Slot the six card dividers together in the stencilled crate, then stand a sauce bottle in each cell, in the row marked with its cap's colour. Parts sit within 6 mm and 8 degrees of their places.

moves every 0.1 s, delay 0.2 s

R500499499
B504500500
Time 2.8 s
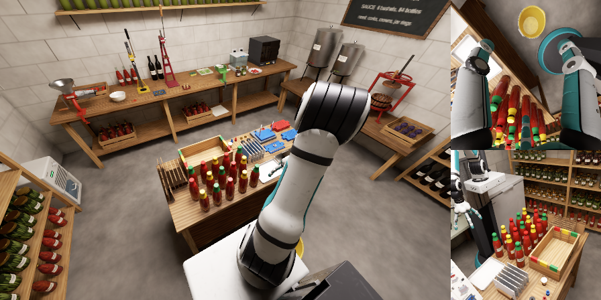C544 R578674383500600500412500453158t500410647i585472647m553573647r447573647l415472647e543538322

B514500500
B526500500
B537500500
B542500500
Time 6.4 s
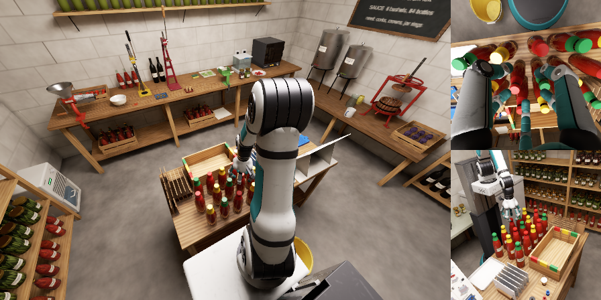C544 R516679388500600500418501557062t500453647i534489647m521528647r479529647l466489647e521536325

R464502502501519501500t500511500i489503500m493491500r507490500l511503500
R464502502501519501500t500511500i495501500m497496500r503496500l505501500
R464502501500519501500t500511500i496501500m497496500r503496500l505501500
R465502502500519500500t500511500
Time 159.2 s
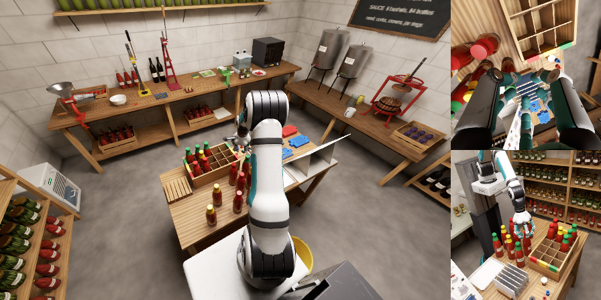C544 R523679441501597524570482569039t500473647i526492647m516522647r484522647l474492647e522553348

R510506494
R503502497
hold
hold
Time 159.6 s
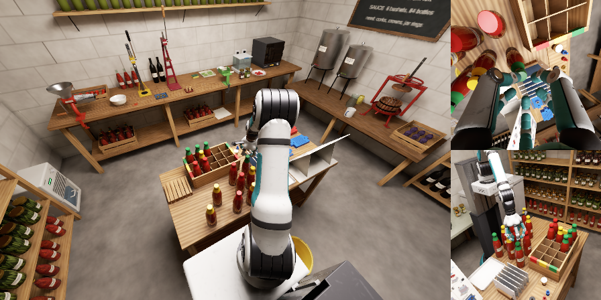C544 R533682437501597526570481569039t500473647i526492647m516522647r484522647l474492647e527551346

hold
R500499499501500500500
hold
R500498500
hold
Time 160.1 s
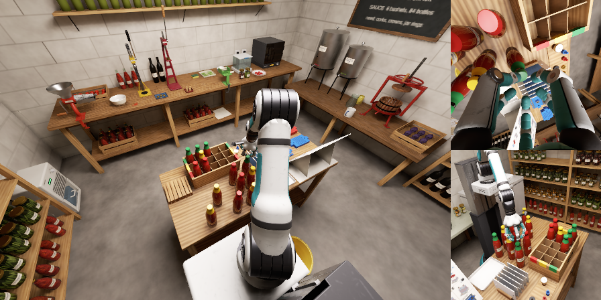C544 R533682437502596526570480569039t500473647i526492647m516522647r484522647l474492647e527551346

R500499499
hold
R500501499
R500514499
R500529500
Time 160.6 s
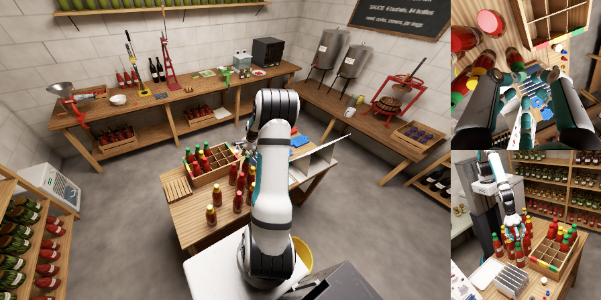C544 R533682437502596527570480569039t500473647i526492647m516522647r484522647l474492647e527551346

R500532500
R500524499t500502500i498500500m499499500r501499500l502500500
R501513498t500505500i495501500m497496500r503496500l505501500
R501505498t500505500
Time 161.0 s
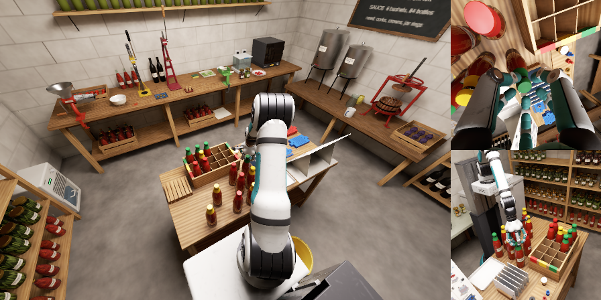C544 R533694437502596526570480569038t500473647i526492647m516522647r484522647l474492647e527558352

R500501499t500505500i495502500m497495500r503496500l505502500
Rt500505500i495502500m496495500r503495500l505502500
Rt500505500i495502500m496495500r503496500l505502500
Rt500500499i494502500m496495500r504495500l501500500
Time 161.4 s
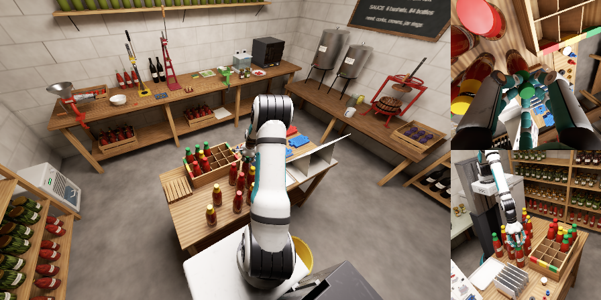C544 R533696437501596526570480569028t500478647i521493647m513518647r487518647l479493647e527559353

Rt500502499i498501499m498497499r502498499l503501499
Rt500511494i486504492m491487491r509488492l515505492
Rt500521489i475509482m484478481r517478482l528509482
Rt500527483i466511473m478471472r522471473l536512472
R501498499
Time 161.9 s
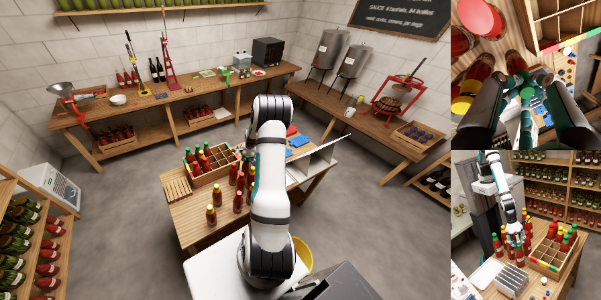C544 R533696437502596526570480569022t500480647i518494647m511515647r488515647l481494647e527559353

R501489500r520471473l534511473
R500478500l534510474
R499463500
R499451498
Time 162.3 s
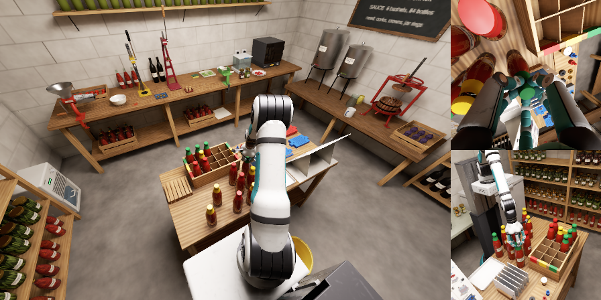C544 R533695437501597526570480569021t500481646i517495646m511515647r489515647l481494646e527558352

R499444499
R499444500
R496450503
R493459507
